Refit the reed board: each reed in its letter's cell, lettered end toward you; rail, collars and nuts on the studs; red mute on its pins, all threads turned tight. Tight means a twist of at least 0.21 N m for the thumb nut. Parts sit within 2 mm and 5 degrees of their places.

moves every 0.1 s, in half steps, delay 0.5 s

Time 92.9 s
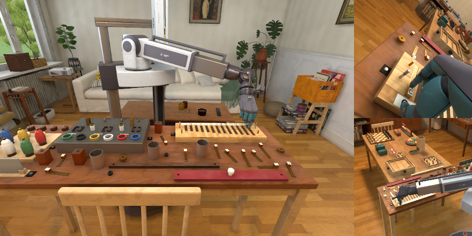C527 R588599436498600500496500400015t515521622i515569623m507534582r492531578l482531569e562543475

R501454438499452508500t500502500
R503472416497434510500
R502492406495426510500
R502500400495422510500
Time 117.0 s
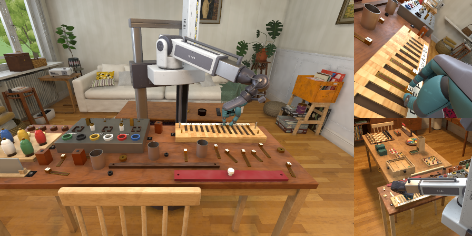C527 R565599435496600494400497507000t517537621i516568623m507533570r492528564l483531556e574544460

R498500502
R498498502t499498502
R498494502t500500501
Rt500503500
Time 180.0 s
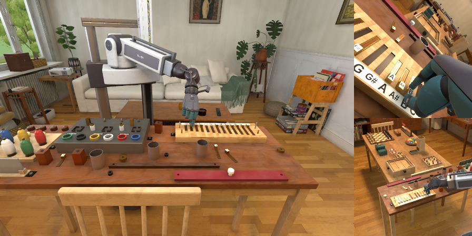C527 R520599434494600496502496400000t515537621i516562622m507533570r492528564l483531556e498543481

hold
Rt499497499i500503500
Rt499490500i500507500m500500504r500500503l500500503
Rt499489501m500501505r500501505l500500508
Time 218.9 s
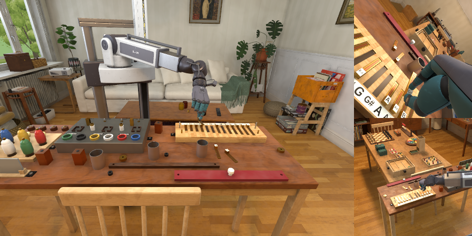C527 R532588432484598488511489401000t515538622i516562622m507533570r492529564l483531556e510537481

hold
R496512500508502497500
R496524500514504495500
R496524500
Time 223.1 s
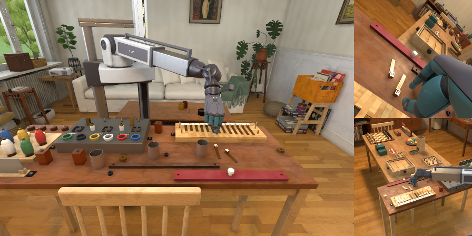C527 R543591402500600498501498400006t515530622i515565623m506536587r491532579l482533570e517537451

R500518502
R500536504
R500540504
R500534502
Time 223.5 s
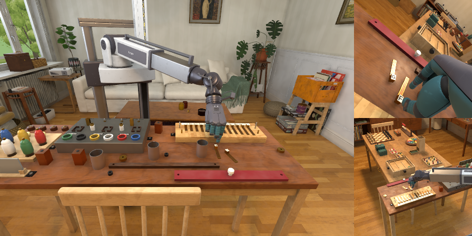C527 R543597399500600497501497400006t515530622i515565623m506536587r491532579l482533570e518542448

R498520500
hold
R498500502
Rt500502500i500498500
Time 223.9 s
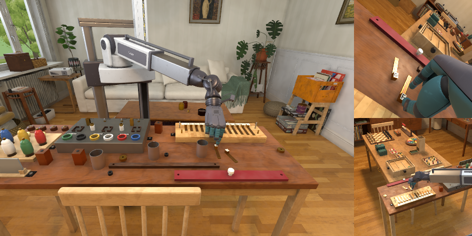C527 R543601399500600497501497400006t515530622i515565623m506536587r491532579l482533570e518545448

Rt500506500i501495499
hold
Rt500505500
Rt500501500i499505501
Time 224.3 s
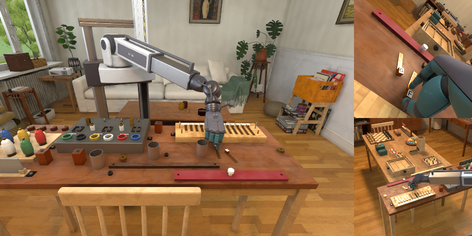C527 R543605399500600497501497400006t515530622i515565623m506536587r491532579l482533570e518549448

Rt501506498i500499500m500500498r500499498l501500499
Rt501511495i501492498m500498496r500499496l501499496
Rt501515494i502486497m500498496l502499496
Rt501513495m500498496r500499496l502499496
Rm501498496r500499496l502499496
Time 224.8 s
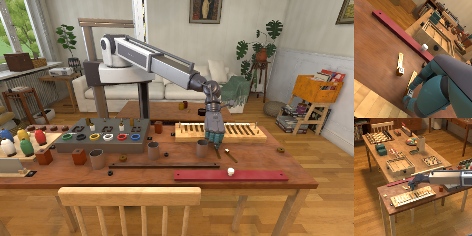C527 R543605399500600497501497400000t515534622i516562622m506536587r491532579l482533570e518549448

Rt502514495i502486496m501498496r500499496l501499496
Rm501499496r500499496l501499496
Rm500499496r500499496l500499496
R498494502m500499496r500499496
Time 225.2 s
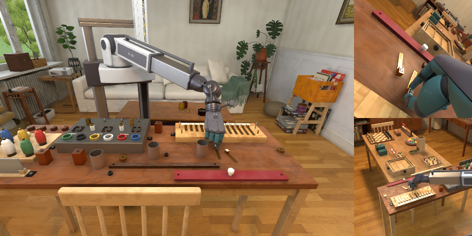C527 R543605399500600497501497400000t515537621i516563622m506535584r491531576l482532567e518549448

R498472502m500499496r500499496l500500498
R501446508500500502500m500499496r500499496l500501498
R511426531498500506500
R523420560495500508500m500500497r500500496l500501499
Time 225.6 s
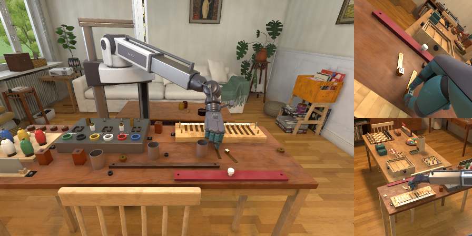C527 R543605399500600497501497400000t515537621i516562622m507533580r491530572l484531562e518549448

R536446591493502511500
R545478612493502515500
R550498619493502517500m500500497r500500497l501500500
R545508608495502516500
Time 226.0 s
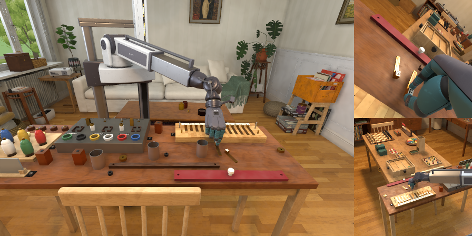C527 R544599400500600497501497400000t515537621i516562622m507532575r492529568l483530559e518544449

R530524575497502510500
R515538539498502506500
R505530514
R500510504
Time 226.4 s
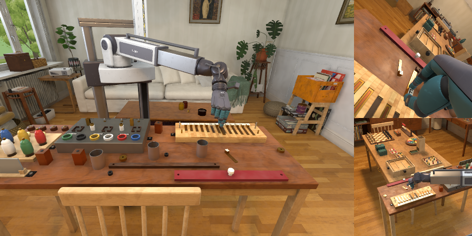C527 R550588418492599492501492400000t515537621i516562622m507532572r492529566l483531557e527536466

hold
hold
R498514502504498500500
R498526502508498501500
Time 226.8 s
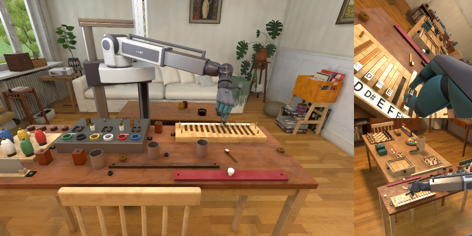C527 R557592434483598488500488401000t515537621i516562622m507532570r492528565l483531556e537541481

R498526502
R498518502
R501508506
R503504508502500496500
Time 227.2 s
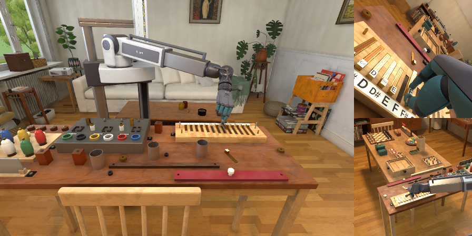C527 R557594434483598489500489401000t515537621i516562622m507532570r492528565l483531556e537542482

R498504504506500482500
R492504499511500469500
R488504497508500473500
R490504497503500486500t502510497i502489498
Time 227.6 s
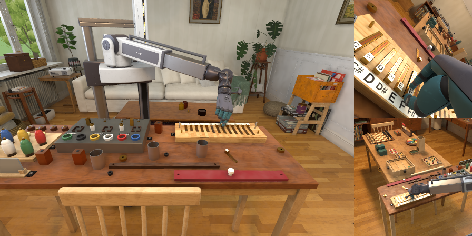C527 R557598435483598492501492400000t515538621i516562622m507532570r492528565l483531556e538545480

Rt500504499i500496499r500500499
Rt499500500i500501500r501500500l501500500
Rr499500500l499500500
Rt499499499i500501500r499500500l499500500
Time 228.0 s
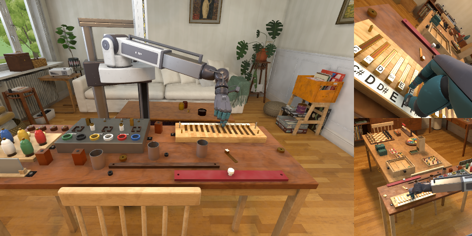C527 R557599435497600497500497400000t515538621i516563622m507532570r492528565l483531556e533544479

Ri500501500l500500501
Rt499497500i500503500l501500500
Rt498495501i500504500r501500500
Rt498495501
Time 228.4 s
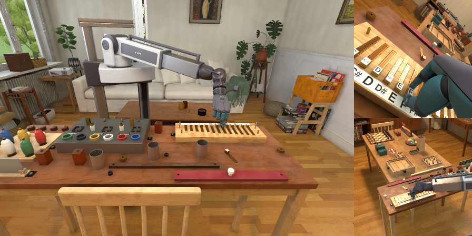C527 R557599435500600498500498400000t516537622i516564622m507532570r492528565l484531556e529544478

Rt498494501
R498502502t498494501i500502500r500500499
hold
Rt498495501i500502500
Rt498495501
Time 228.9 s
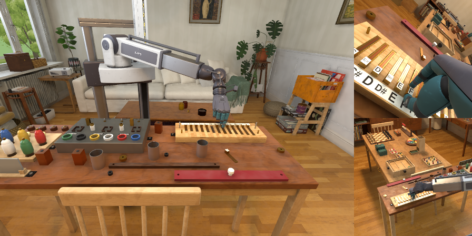C527 R557599435500600498500498400000t516536621i516567623m507532570r492528565l483531556e529544478

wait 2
Ri499500500
Rt499496502
R498500498i499499500
R498498496t500496502i499503500m499504517r499503513l499501515
Rt501502501i500500501
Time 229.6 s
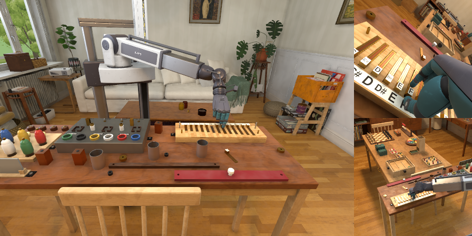C527 R557599435500600498500498400003t514532621i516569622m507532570r492528565l483531556e529544478

Rt501504500i500498500l499502513
Rt501505500
Rt501505500i501495500
Rt500504500i500497500
Rt500504500
R498502500t500505500i500497500
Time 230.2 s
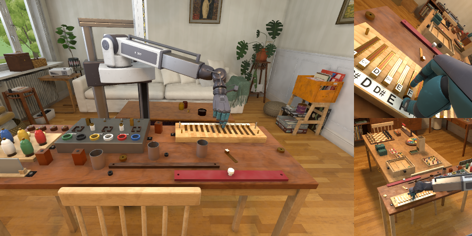C527 R557599434500600498500498400007t514530622i515571623m507534582r492530575l483531566e529544478

Ri501495499
Rt500506499
Rt500505498
Rt501511495i501492498m500499497r500499496l501500498
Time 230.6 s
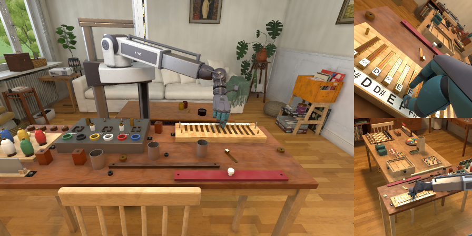C527 R557599434500600498500498400001t515535622i515566623m506536587r491532579l482532570e529544478

Rt502516493i502486497m500498496l501499496
Ri502485496m500498496r500499496l502499496
Rm500498496r500499496l502499496
Rm501498496r500499496l501499496
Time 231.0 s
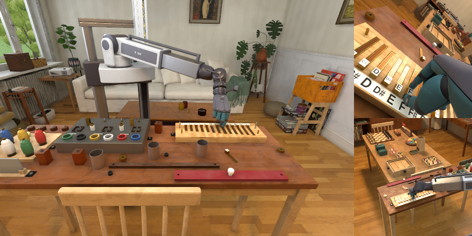C527 R557598434500600498500498400000t515537623i516564622m506536587r491532579l482532570e529544478

Rm501498496r500499496l501499496
Ri502486497m500499496r500499496l501499496
Rm500499496r500499496l501500496
hold
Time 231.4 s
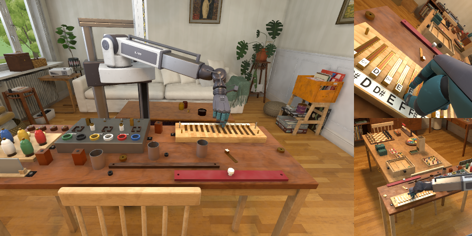C527 R557599434500600498500498400000t515538622i516563622m506535584r491531575l483531567e529544478

R498500506m500499496r500499496
R497500510502500498500m500499496r500499496l500500498
R497500512
R497500510502498500500m500499496r500500496l500501499
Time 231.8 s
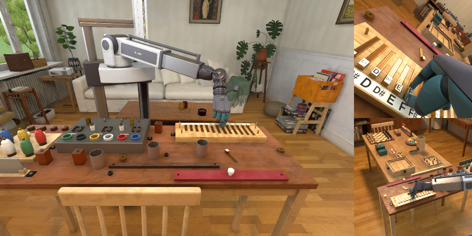C527 R557599434500600498500498400000t515538622i516563622m507534581r492530572l484530562e529544478

R498500506506498501500m500499496
R498500500510500501500
Rm500500497r500501497
R498500500t501512496i501490498r500500498
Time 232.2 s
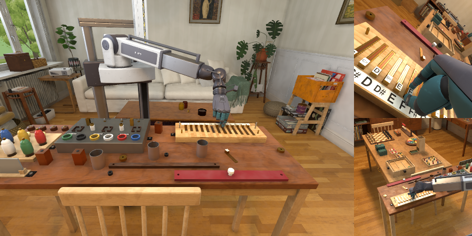C527 R557599435500600498500498400000t515538622i516562622m507533577r492528568l484530558e529544478

Rt500504499i500497500m500500501r500500499
Rt500499500i500501500r500500501
hold
Ri500501500
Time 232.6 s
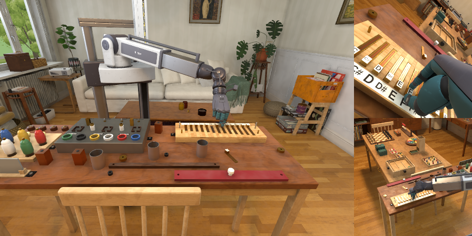C527 R557599435500600502500502400000t515538622i516562622m507532573r492528565l483531557e529543477

Rt500499499
Rt500497499i499503500
Rt500491500i499507501m500501503r500500503l500499504
Rt500491500r499501505l499500504
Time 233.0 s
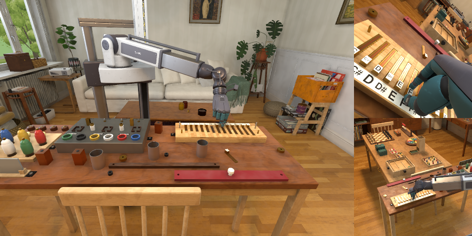C527 R557599435500600503500503400000t515537623i516563622m507532572r492529565l483531556e529542477

Ri500504500m500503509r499501506l499500509
Ri500499500m500502507l500500505
Rm500501504r500501503l500500506
Rm500501503r500501503l500500505
